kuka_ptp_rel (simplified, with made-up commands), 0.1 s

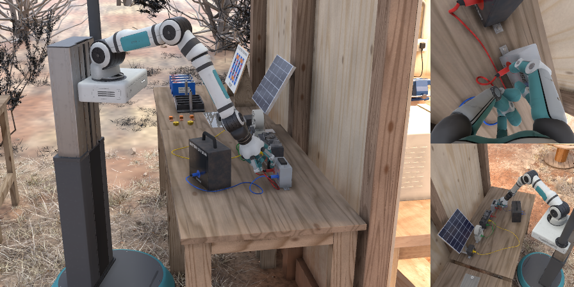R joints 18 65 84 74 28 -26, 729 -99 66, 47 33 -82, 53 -85 -4, 46, tips 0 32 91, 33 -11 147, 20 28 147, -16 22 108, 18 6 106. Torso joints 872. Base. Camera 886 -2178 897, -16 93 -33, 99 17 -1

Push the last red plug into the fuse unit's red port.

PTP_REL {A1 -0.17, A2 -0.16, A3 -1.55, A4 -7.01, A5 1.26, A6 6.68}
GRIP(43.7)
